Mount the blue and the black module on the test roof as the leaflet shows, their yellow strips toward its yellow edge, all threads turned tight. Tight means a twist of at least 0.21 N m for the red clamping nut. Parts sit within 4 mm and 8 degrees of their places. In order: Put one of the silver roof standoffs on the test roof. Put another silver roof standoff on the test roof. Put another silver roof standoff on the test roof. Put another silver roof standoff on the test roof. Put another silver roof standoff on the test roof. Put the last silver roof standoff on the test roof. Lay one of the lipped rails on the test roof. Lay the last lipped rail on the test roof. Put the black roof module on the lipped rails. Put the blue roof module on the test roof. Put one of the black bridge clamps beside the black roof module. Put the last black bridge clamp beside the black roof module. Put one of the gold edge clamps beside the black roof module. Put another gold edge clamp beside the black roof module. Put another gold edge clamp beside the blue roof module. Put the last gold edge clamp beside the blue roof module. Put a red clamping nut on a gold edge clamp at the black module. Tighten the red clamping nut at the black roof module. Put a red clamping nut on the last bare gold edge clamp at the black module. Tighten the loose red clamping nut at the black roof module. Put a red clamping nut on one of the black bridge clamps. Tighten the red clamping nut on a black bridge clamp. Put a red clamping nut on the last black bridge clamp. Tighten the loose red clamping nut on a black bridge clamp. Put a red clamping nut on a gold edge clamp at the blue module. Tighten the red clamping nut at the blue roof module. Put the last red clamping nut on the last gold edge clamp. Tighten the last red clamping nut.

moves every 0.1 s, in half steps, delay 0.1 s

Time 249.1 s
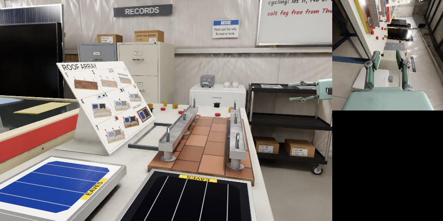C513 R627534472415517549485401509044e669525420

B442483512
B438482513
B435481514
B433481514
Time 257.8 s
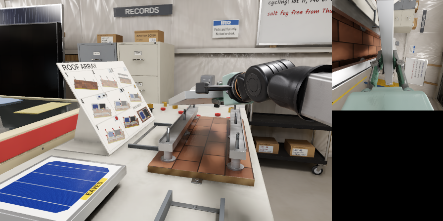C513 R538526413484526595496403526021e553513335

R513482624494548499500
R514480622493546501500
R515482616495544502500
R510492598496538500500
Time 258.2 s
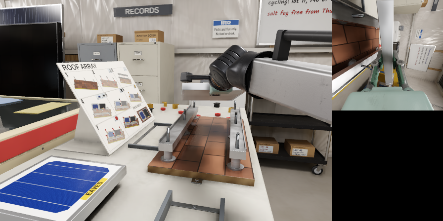C513 R540523433510532594503405532021e541508355

R508512572498528499500
R505532543498516499500
R503540520
R504536506
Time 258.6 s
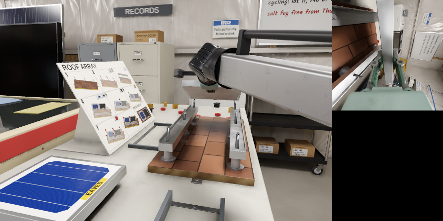C513 R541524446527535590510406534021e533507371

R502524501503502499500
hold
hold
R498500499
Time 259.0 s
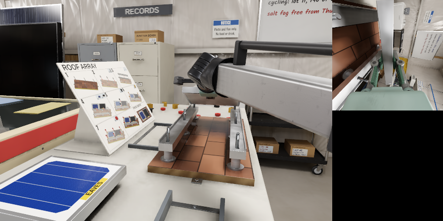C513 R541529447528535589510406534021e533511373

R500498500504500500500
hold
hold
hold
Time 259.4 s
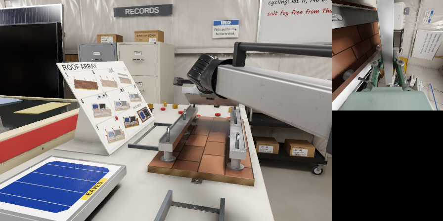C513 R541530448528535590511406533021e533512373

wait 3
R501496498
hold
hold
R499502497
R496510498
R496516498
R498518499
